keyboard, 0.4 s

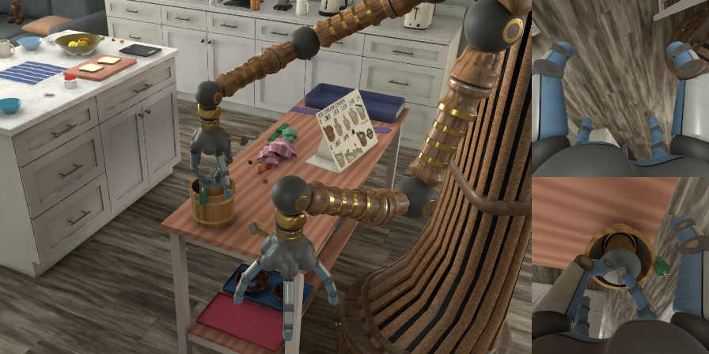R -156 905 1564, 0 100 0, -86 0 -51, 19, tips 0 -20 178, 115 0 177, 0 19 178, -115 0 177. L 65 893 989, 0 100 0, -1 0 100, 195, tips 0 110 179, 110 0 179, 0 -110 179, -110 0 179. Base. Camera 1714, 1 50 87, 100 -2 0

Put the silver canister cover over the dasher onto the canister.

R> a1 f3 w1 x15 thumb 0 8 -5 index 2 0 0 middle -1 -9 -6 ring 0 0 -1
